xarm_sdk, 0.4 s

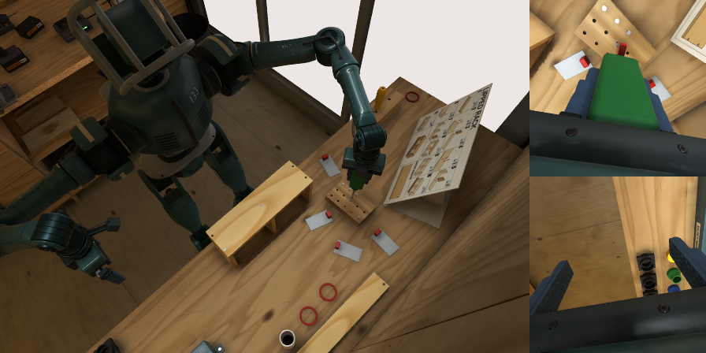R 293 -374 345, 0 0 -100, 100 0 0, 110. L 539 300 198, 1 -1 -100, 86 51 0, 42. Base. Camera 767 -203 1147, -40 28 -87, 68 73 -8
right.set_servo_cartesian([292.7, -373.5, 344.9, 179.9, -0.3, 90.3])
right.set_gripper_position(850)
left.set_servo_cartesian([539.0, 299.6, 197.7, 179.9, 0.5, 120.5])
left.set_gripper_position(323)
base.move(0.0, 0.0, 0.0)

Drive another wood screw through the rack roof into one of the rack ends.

right.set_servo_cartesian([292.4, -373.7, 344.9, 179.9, -0.3, 90.3])
left.set_servo_cartesian([538.8, 298.8, 193.8, 179.8, 0.5, 120.5])
left.set_gripper_position(244)
base.move(0.0, -0.2, 0.0)
